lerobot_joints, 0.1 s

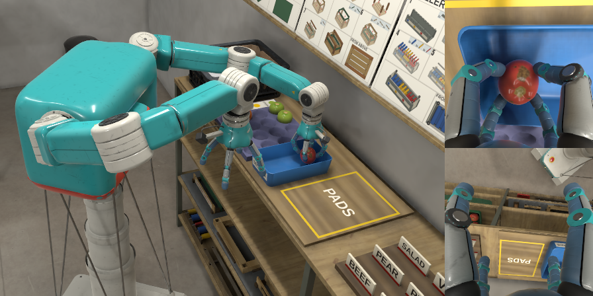R joints 111 57 -84 96 -64 92 151, 450 -178 284, 0 0 -100, 0 100 0, 126, tips 0 -73 123, 72 0 123, 0 72 123, -72 0 123. L joints 76 38 -64 57 -102 88 -65, 609 257 65, 5 4 -100, -13 -99 -5, 49, tips 0 32 123, 30 0 123, 0 -30 123, -28 0 122. Torso joints 453. Base. Camera 640 -1132 1011, -18 80 -57, 97 25 4
{"right_j1.pos": 111.1, "right_j2.pos": 57.1, "right_j3.pos": -83.7, "right_j4.pos": 95.6, "right_j5.pos": -63.6, "right_j6.pos": 92.1, "right_j7.pos": 151.0, "right_grip.pos": 100, "right_thumb_x.pos": 0.0, "right_thumb_y.pos": -72.6, "right_thumb_z.pos": 123.2, "right_index_x.pos": 72.4, "right_index_y.pos": 0.0, "right_index_z.pos": 123.3, "right_middle_x.pos": 0.0, "right_middle_y.pos": 72.4, "right_middle_z.pos": 123.3, "right_ring_x.pos": -72.4, "right_ring_y.pos": 0.0, "right_ring_z.pos": 123.3, "left_j1.pos": 75.9, "left_j2.pos": 38.1, "left_j3.pos": -64.1, "left_j4.pos": 57.2, "left_j5.pos": -102.2, "left_j6.pos": 88.2, "left_j7.pos": -65.1, "left_grip.pos": 39, "left_thumb_x.pos": 0.0, "left_thumb_y.pos": 31.8, "left_thumb_z.pos": 122.5, "left_index_x.pos": 30.3, "left_index_y.pos": 0.0, "left_index_z.pos": 122.6, "left_middle_x.pos": 0.0, "left_middle_y.pos": -30.3, "left_middle_z.pos": 122.6, "left_ring_x.pos": -28.4, "left_ring_y.pos": 0.0, "left_ring_z.pos": 122.5, "t1.pos": 453.0, "forward.pos": 0.0, "left.pos": 0.0, "turn_left.pos": 0.0}

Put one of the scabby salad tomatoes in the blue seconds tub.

{"right_j1.pos": 111.1, "right_j2.pos": 57.1, "right_j3.pos": -83.7, "right_j4.pos": 95.6, "right_j5.pos": -63.6, "right_j6.pos": 92.1, "right_j7.pos": 151.0, "right_grip.pos": 100, "right_thumb_x.pos": 0.0, "right_thumb_y.pos": -72.5, "right_thumb_z.pos": 123.2, "right_index_x.pos": 72.3, "right_index_y.pos": 0.0, "right_index_z.pos": 123.3, "right_middle_x.pos": 0.0, "right_middle_y.pos": 72.3, "right_middle_z.pos": 123.3, "right_ring_x.pos": -72.3, "right_ring_y.pos": 0.0, "right_ring_z.pos": 123.3, "left_j1.pos": 75.1, "left_j2.pos": 37.7, "left_j3.pos": -64.4, "left_j4.pos": 56.7, "left_j5.pos": -102.7, "left_j6.pos": 87.0, "left_j7.pos": -65.3, "left_grip.pos": 27, "left_thumb_x.pos": 0.0, "left_thumb_y.pos": 24.7, "left_thumb_z.pos": 120.8, "left_index_x.pos": 17.3, "left_index_y.pos": -2.0, "left_index_z.pos": 118.6, "left_middle_x.pos": 0.0, "left_middle_y.pos": -17.2, "left_middle_z.pos": 118.5, "left_ring_x.pos": -17.4, "left_ring_y.pos": -2.0, "left_ring_z.pos": 118.5, "t1.pos": 453.0, "forward.pos": 0.0, "left.pos": 0.0, "turn_left.pos": 0.0}
